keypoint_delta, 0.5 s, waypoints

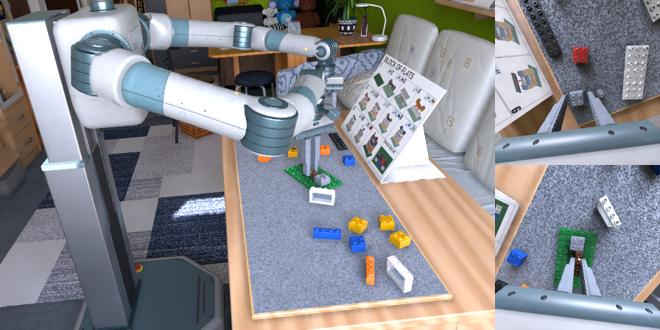R 146 589 1067, 0 100 0, -89 0 -47, 15. L 253 597 1479, 0 100 0, -98 0 19, 52. Base. Camera 630, -3 47 88, 100 6 0

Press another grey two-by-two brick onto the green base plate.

R499511500488500494513500508 L500500500550500490449500509 B500500500
